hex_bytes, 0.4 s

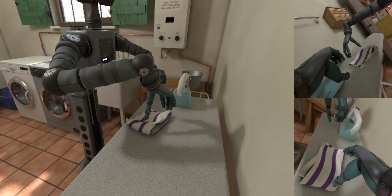R 41 285 496, -3 100 -1, 66 2 76, 96, tips 15 -12 123, 21 106 124, 4 107 125, -13 107 122, -28 104 102. L 46 265 701, 14 72 -68, -14 70 70, 45, tips 15 -17 125, 21 -77 125, 4 -77 125, -12 -78 122, -28 -80 109. Camera 1230, 0 42 91, 100 -1 0

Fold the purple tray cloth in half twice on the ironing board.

7CF82393C7B27DC7D300080080080080080080080080080080080080080080080080080080080080080086E800800800800800800800800800800800800800800800
